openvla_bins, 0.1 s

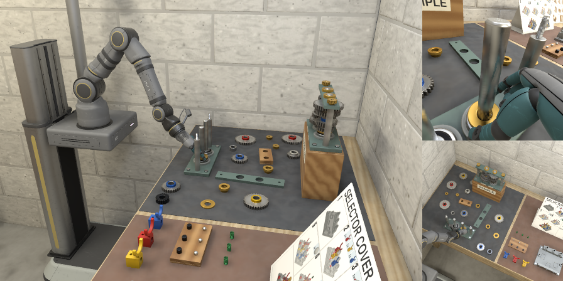R -38 52 1363, 55 66 51, 31 41 -86, 38, tips 13 5 104, 13 74 106, 5 37 63. Base. Camera 1478, 0 -91 -41

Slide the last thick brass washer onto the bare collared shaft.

128 120 124 128 128 128 121 128 128 128 128 128 128 128 128 128 128 128 128
